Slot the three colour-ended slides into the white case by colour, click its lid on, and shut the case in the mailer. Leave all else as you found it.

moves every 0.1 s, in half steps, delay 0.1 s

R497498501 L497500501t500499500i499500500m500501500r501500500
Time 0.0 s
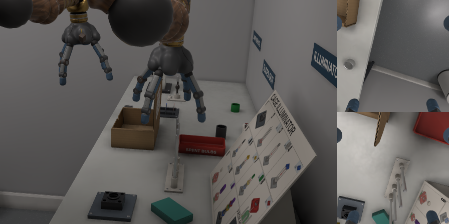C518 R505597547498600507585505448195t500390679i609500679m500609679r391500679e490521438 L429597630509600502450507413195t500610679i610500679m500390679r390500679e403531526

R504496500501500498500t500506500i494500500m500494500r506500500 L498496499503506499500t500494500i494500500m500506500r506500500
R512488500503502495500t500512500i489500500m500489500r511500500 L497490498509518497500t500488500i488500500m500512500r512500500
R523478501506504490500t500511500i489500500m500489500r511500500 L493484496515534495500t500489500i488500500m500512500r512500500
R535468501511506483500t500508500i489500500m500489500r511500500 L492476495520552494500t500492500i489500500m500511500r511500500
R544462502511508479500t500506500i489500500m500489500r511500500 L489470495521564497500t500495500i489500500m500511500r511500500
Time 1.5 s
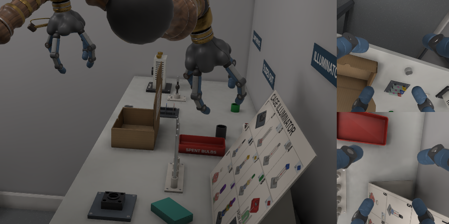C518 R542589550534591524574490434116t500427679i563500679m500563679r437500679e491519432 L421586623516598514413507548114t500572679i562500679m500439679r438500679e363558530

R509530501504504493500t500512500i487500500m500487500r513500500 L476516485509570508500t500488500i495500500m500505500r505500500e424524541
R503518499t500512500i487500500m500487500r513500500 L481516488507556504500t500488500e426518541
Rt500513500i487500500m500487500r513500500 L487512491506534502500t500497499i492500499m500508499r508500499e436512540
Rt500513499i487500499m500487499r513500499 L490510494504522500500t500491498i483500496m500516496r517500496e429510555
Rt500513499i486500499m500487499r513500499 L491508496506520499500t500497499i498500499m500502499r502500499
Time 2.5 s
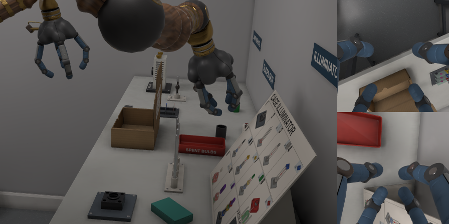C518 R544594550538589526572489432038t500467679i524500679m500525679r475500679e488523432 L416592619519597518465490593089t500555679i554500679m500446679r446500679e317564562

Rt500512500i493500499m500493499r507500499 L483514489521542492500e412482527
Rt500512500i494500499m500494499r506500499 L485512490518536495500e427480522
Rt500505500i497500499m500497499r503500499 L488510492513526494500
Rt500504497i489500495m500488495r512500495 L493506496507514497500
Rt500503500i499500500m500499500r501500500
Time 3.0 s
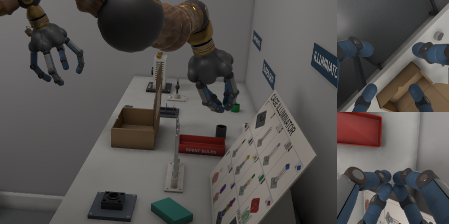C518 R544594550538589526572489432011t500483679i513500679m500513679r487500679e488523432 L413595617531592526494475597089t500555679i555500679m500445679r445500679e296559571

Rt500503499i497500498m500497498r503500498
Rt500508496i489501493m500489493r511501493
Rt500501501i501501501m500501501r499501501
Rt500501500i498501499m500498499r501501499
R496496500m500497499r502501499 L496498500
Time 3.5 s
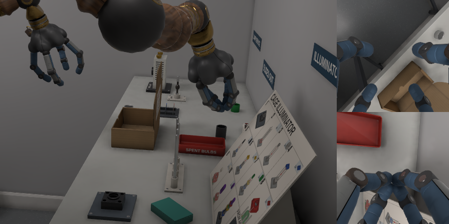C518 R544594550538589526572489432007t500486679i512499678m500512679r489500678e488523432 L413595617531592526495475597089t500555679i555500679m500445679r445500679e294558571

R494496498t500502500i501500500m500501500r499500500 L496498500
R496496500m500501500r499500501 L496498500
hold
hold
Rm500499500
B502503499
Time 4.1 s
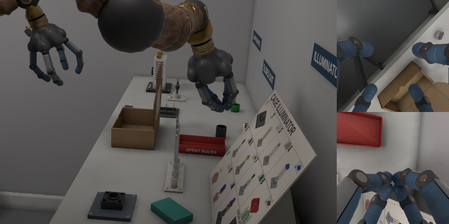C518 R544594550538589526572489432008t500486679i513500678m500514679r487500679e487523432 L413595617531592526495475597089t500555679i555500679m500445679r445500679e294558572

B507509497
R497498501 B513516494
B519522492
R497500508500500500500 B524528490
B528534488
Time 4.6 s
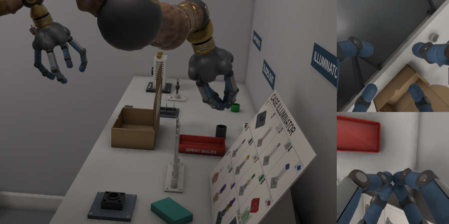C518 R545594556538589525571490430007t500486679i513500678m500513679r487500679e487523438 L415595625531592525497475597089t500555679i555500679m500445679r445500679e295558580

B532539486
B536543485
L497498498 B539547483
B541550482
R497498501 B543552481
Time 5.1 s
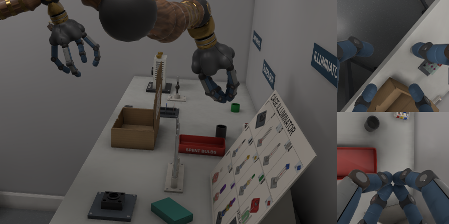C518 R549594574540589523567490426007t500486679i513500678m500513679r487500679e484523459 L423595651533592523502475597089t500555679i555500679m500445679r445500679e301558612

B544553481
B544553481
B544552481
B543551481
B541549482
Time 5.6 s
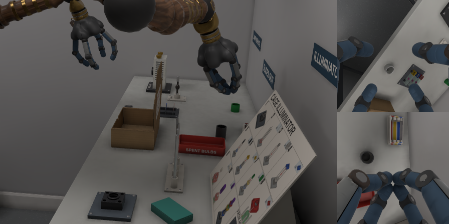C518 R556594600541589520560490421007t500486679i513500678m500513679r487500679e481523492 L437595686534592520510475596089t500555679i555500679m500445679r445500679e312558660

B538546484
B535543485
B532538486
B528533488
B522527490
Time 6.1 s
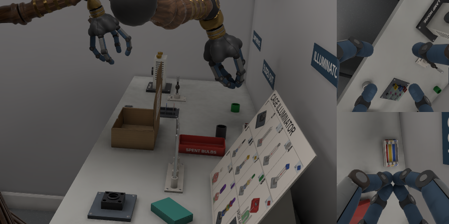C518 R561594616542589517556489418007t500486679i513500678m500513679r487500679e481523510 L447595709535592518515475596089t500555679i555500679m500445679r445500679e321558687

B517521492
B512515495
B507508497
hold
hold
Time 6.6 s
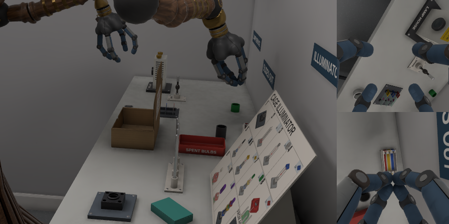C518 R564594623543589516554489417007t500486679i513500678m500513679r487500679e481523520 L452595718536592517517475595089t500555679i555500679m500445679r445500679e325558701

hold
hold
hold
hold
hold
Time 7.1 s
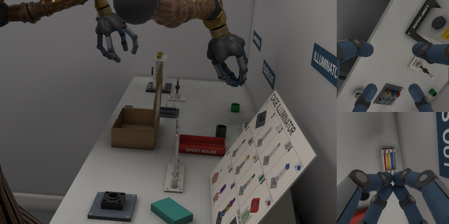C518 R564594622543589517554490417007t500486679i513500678m500513679r487500679e482523520 L452595717536592518517475595089t500555679i555500679m500445679r445500679e326558700

hold
hold
R502508501495500502500
R507520505490502505500
R515538512483504507500
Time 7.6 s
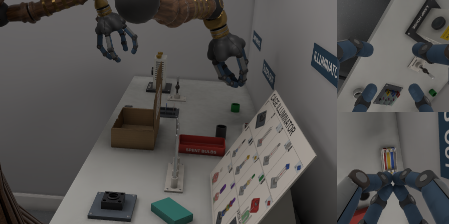C518 R564595622541590514554488417007t500486679i513500678m500513679r487500679e482523521 L452595717536592518517475595089t500555679i555500679m500445679r445500679e326558701

R523552514477504511500e546482582
R528562516472504513500e551476603
R529562514470506513500e545476620
R524560515471506511500e532480626
R523554512473504510500e521482626
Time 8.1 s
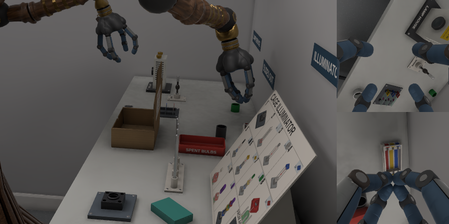C518 R572612625531595491553475419007t500486679i513500678m500513679r487500679e493518544 L452595717536592518517475595089t500555679i555500679m500445679r445500679e326558701

R516540510480502508500
R509524505488502504500
R502510501493502502500
hold
R499498497
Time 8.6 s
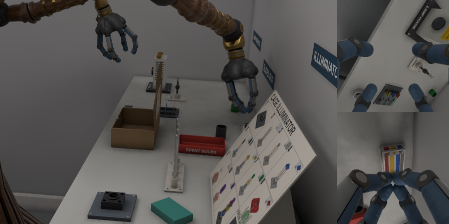C518 R575620626525594476552467422007t500486679i513500678m500513679r487500679e496516567 L452595717536592518517475595089t500555679i555500679m500445679r445500679e326558701

hold
hold
R504510495
R510524489
R515540482
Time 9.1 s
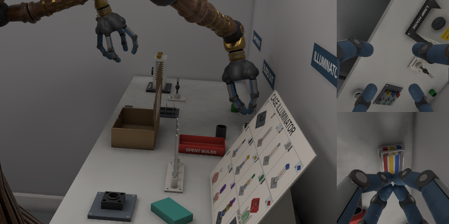C518 R576622626525594477552467422007t500486679i513500678m500513679r487500679e496516567 L452595717536592518517475595089t500555679i555500679m500445679r445500679e326558701

R516548478501498498500
R510546484
R505534491
R495518502
R484508509
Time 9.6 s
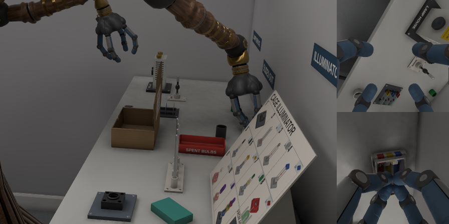C518 R580634622525594477553467422007t500487679i513500678m500513679r487500679e493518576 L452595717536592518517475595089t500555679i555500679m500445679r445500679e326558701

R473502518
R464498525e499502504
R460498530
R460498530
R460498530
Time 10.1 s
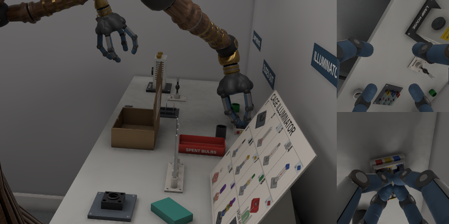C518 R572634629526594477553466422007t500487679i513500678m500513679r487500679e492520575 L452595717536592518517475595089t500555679i555500679m500445679r445500679e326558701

R460496530
R460498530
R462498531
R462498531e495500520
R460498530e495500520
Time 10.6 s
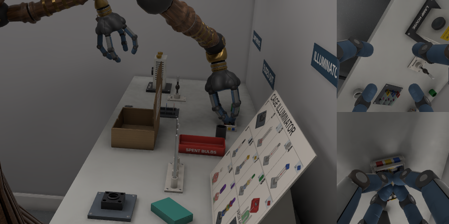C518 R561634638526594477553466422007t500487679i513500678m500513679r487500679e490523576 L452595717536592518517475595089t500555679i555500679m500445679r445500679e326558701

R460498529e493502519
R460500530e493504521
R460500530
R460498530
R462498531
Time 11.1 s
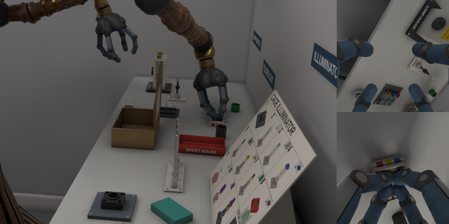C518 R551634647526594477553466422007t500487679i513500678m500513679r488500679e488524578 L452595717536592518517475595089t500555679i555500679m500445679r445500679e326558701

R462498529
R462498529
R460500530
R463500527e493498525
R466496524e497496522
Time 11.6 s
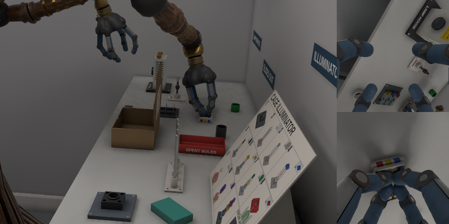C518 R540634655526594477553467422007t500487679i513500678m500513679r488500679e486526583 L452595717536592518517475595089t500555679i555500679m500445679r445500679e326558701

R480484516
R490472505
R498464499
R499466497
R499478497
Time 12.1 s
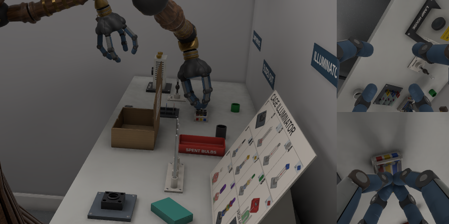C518 R537628659526594477553467422007t500487679i513500678m500513679r487500679e486525583 L452595717536592518517475595089t500555679i555500679m500445679r445500679e326558701

hold
hold
hold
hold
hold
R499500496
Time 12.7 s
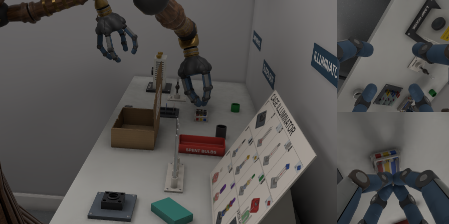C518 R537627659526594477553466422007t500487679i513500678m500513679r487500679e487524582 L452595717536592518517475595089t500555679i555500679m500445679r445500679e326558701

hold
hold
hold
R487490502503500503500t500495500i505500500m500505500r495500500
R473480505506498506500t500493500i507500500m500506500r493500500
R450470510509494512500e507500475
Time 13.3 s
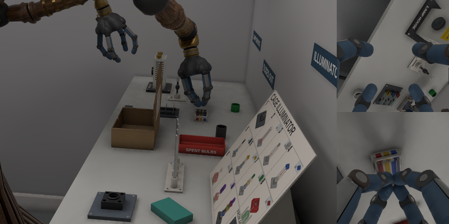C518 R536626659525594478553468422009t500486679i514500678m500514679r487500679e487524581 L452595717536592518517475595089t500555679i555500679m500445679r445500679e326558701

R429464515511492517500e505504468
R414468521514492520500e495514466
R407478523515492522500m500501500e487520472
R407492523515492522500e480524478
R414502523516492520500e478526484
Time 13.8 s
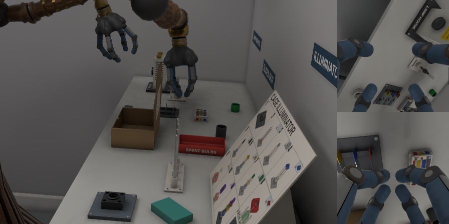C518 R516619664512599491562485423020t500480679i520500678m500519679r481500679e486528571 L452595717536592518517475595089t500555679i555500679m500445679r445500679e326558701

R435508517512494515500
R459506509507496509500
R482504502
R494500500501500503500
hold
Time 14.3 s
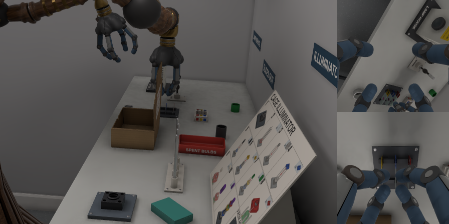C518 R501620669501600500567500426020t500480679i520500678m500520679r481500679e482533568 L452595717536592518517475595089t500555679i555500679m500445679r445500679e326558701

hold
hold
Re483516505
Re464534506
Re454540509
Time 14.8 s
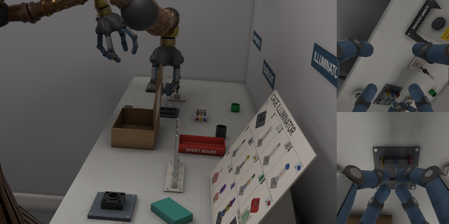C518 R501620669500600500567500426020t500480679i520500678m500520679r481500679e481534568 L452595717536592518517475595089t500555679i555500679m500445679r445500679e326558701

Re454538511
Re455534514
Re456532516
Re458528517
Re457526519
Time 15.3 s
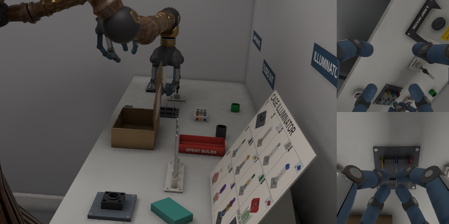C518 R501620669499600500567501426020t500480679i520500678m500520679r481500679e468545570 L452595717536592518517475595089t500555679i555500679m500445679r445500679e326558701

Re459524520
Re461520520
Re463518521
Re465516522
Re467514520
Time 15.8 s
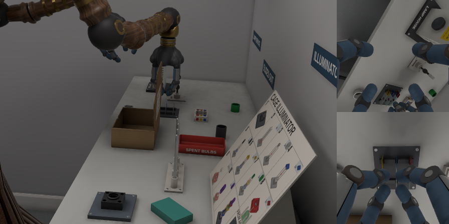C518 R501620669499600500567501425020t500480679i520500678m500520679r481500679e456551575 L452595717536592518517475595089t500555679i555500679m500445679r445500679e326558701

Re469510521
Re471510522
Re474508520
Re474508519
Re476506519
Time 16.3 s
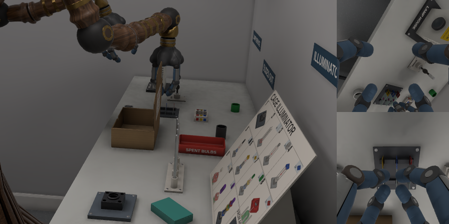C518 R501620669500600500567500425020t500480679i520500678m500520679r481500679e447555580 L452595717536592518517475595089t500555679i555500679m500445679r445500679e326558701

Re476506519
Re478504520
Re483502517
hold
hold
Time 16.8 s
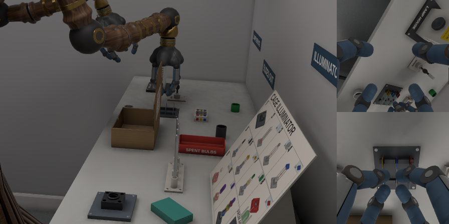C518 R501620669500600500567500425020t500480679i520500678m500520679r481500679e440557584 L452595717536592518517475595089t500555679i555500679m500445679r445500679e326558701

hold
R503506492
R504518489
R506532483
R505542479
R504544482
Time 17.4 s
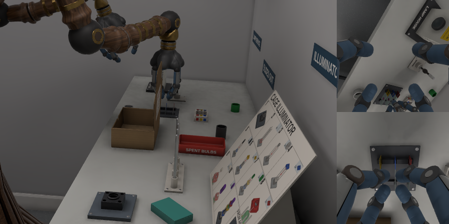C518 R502624667500600500567500426020t500480679i520500678m500520679r481500679e440557584 L452595717536592518517475595089t500555679i555500679m500445679r445500679e326558701

R502538488
R502524494501498498500
R499514496
hold
hold
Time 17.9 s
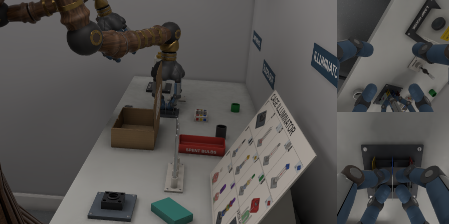C518 R503633665500600500567500426020t500480679i520500678m500520679r481500679e438557583 L452595717536592518517475595089t500555679i555500679m500445679r445500679e326558701

hold
Rt500506500i496500500m500495500r505500500
hold
Rt500506500i495500500m500494500r505500500
Rt500506499i495500500m500494499r506500499
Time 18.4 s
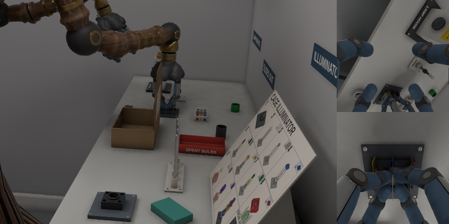C518 R503634665501600500567500426011t500485679i517500679m500516679r484500679e438558582 L452595717536592518517475595089t500555679i555500679m500445679r445500679e326558701

Rt500506500i495500500m500494500r506500500
Rt500501500i495500500m500499500r505500500
Rt500502498i497500498m500496498r503500498
Rt500506496i493500495m500492495r507500495
Rt500509495i489500493m499488493r511500493
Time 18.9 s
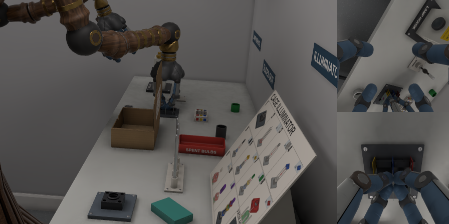C518 R503633665501600500567500426005t500488679i513500679m500513680r488500680e438558582 L452595717536592518517475595089t500555679i555500679m500445679r445500679e326558701

Rt500509495i489500493m499487492r512500493
hold
hold
R499488497
R501476498
R508460496
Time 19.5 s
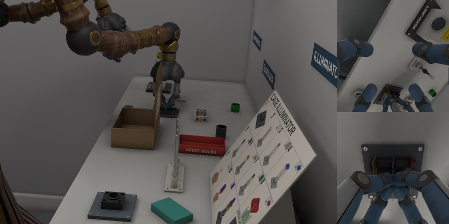C518 R503633665501600500567500426003t500489679i512500678m500511679r489500679e438558582 L452595717536592518517475595089t500555679i555500679m500445679r445500679e326558701

R517450493497500501500
R543448487496502501500
R568454481493502502500
R593468475491502501500
R605484473491502501500
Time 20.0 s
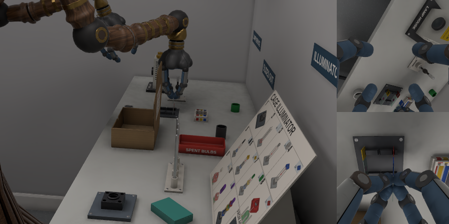C518 R512621663500600497567498426003t500489679i512500678m500511678r489500679e445555585 L451595717536592518517475595089t500555679i555500679m500445679r445500679e326558701

R605500471491500501500
R597512472491500501500i490499495r510500494
R571516478494502500500
R544512488496500499500
R517506493499500497500
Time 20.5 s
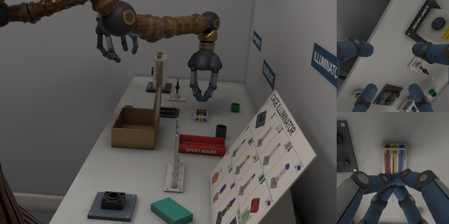C518 R539622656498599489566493425003t500489679i512500678m500511678r489500679e464542592 L452595717536592518517475595089t500555679i555500679m500445679r445500679e326558701

hold
R497498497
hold
R499502497
R499508497500498500500
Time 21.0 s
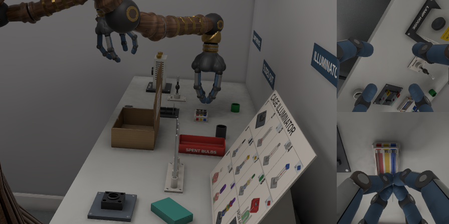C518 R541622655499599488566492425003t500489679i512500678m500511678r488500679e465541593 L451595717536592518517475595089t500555679i555500679m500445679r445500679e326558701

R499516497
R499522497499498497500
R499522497
R499520497
R498514499502500501500
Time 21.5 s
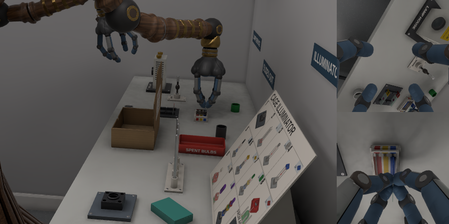C518 R541627655500599487567491426003t500489679i512500678m500511678r488500679e465540594 L452595717536592518517475595089t500555679i555500679m500445679r445500679e326558701

R498508499504500501500
R500502500504500499500
R499504497507500498500t500509495i490498494m499488493r509499495
R499504497509500499500
R498506495511500500500
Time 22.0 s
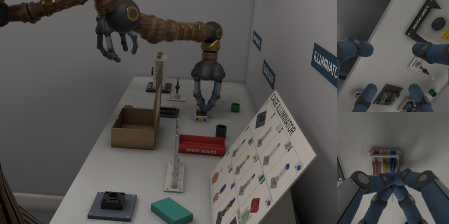C518 R541630656500600490567493426003t500489679i512500678m500511678r488500679e465541593 L452595717536592518517475595089t500555679i555500679m500445679r445500679e326558701

R498508493511500500500
R498508493509500499500
R498504493507500498500
R499500497504500499500
hold
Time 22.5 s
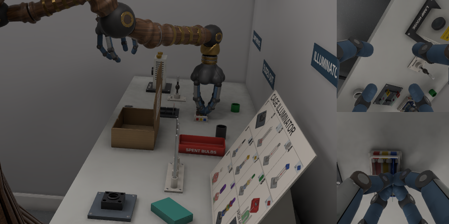C518 R541632655500600499567499426003t500489679i512500678m500511678r488500679e462544589 L452595717536592518517475595089t500555679i555500679m500445679r445500679e326558701

hold
hold
Rt500505498i495499498m499494497r505500498
Rt500499500i499500500m500499500r501500500
Ri501500500m500501500r499500500
R499500497t500499499i501500499m500502499r499500499
